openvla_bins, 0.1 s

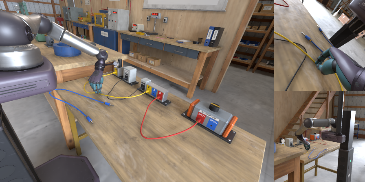R -246 2 848, -2 88 48, -24 46 -85, 0, tips 13 44 122, 23 51 124, 7 57 125, -10 41 60, -21 40 54. Base. Camera 460, 9 -86 -49

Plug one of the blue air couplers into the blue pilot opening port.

128 127 127 128 128 128 86 128 129 128 128 131 127 126 131 127 128 128 128 128 128 128 128 128 128
